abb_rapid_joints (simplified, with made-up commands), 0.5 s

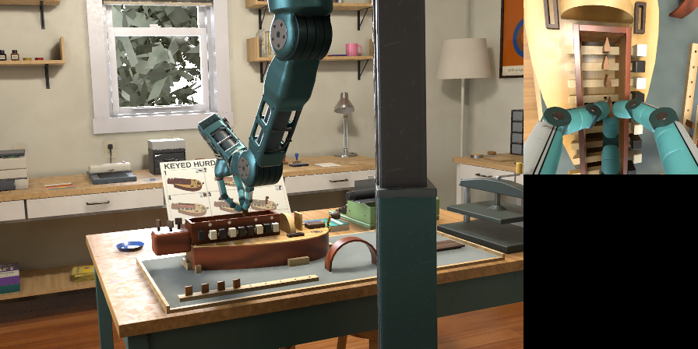R joints 50 28 89 -33 -92 -155, 317 -426 169, -28 5 -96, -1 100 6, 4, tips 0 -10 152, 10 6 151, -8 5 152. Torso joints 727. Base. Camera -16 1230 503, 16 -98 -14, -99 -16 -3
MoveAbsJ [50.3,27.8,89.5,-33.1,-91.9,-155.2], v10, fine, tool0;
g_MoveTo 4.0;
Set_thumb [0.0,-10.4,151.5];
Set_index [9.7,5.6,151.4];
Set_middle [-8.1,4.7,151.7];
Set_torso [727.2];
Set_base [0.0,0.0,0.0];

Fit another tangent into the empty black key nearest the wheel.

MoveAbsJ [50.3,27.9,86.0,-32.9,-90.4,-154.1], v30, fine, tool0;
g_MoveTo 0.0;
Set_thumb [0.0,-0.4,146.5];
Set_index [0.7,-3.4,144.4];
Set_middle [1.9,-3.3,145.4];
Set_base [-0.1,0.0,0.0];
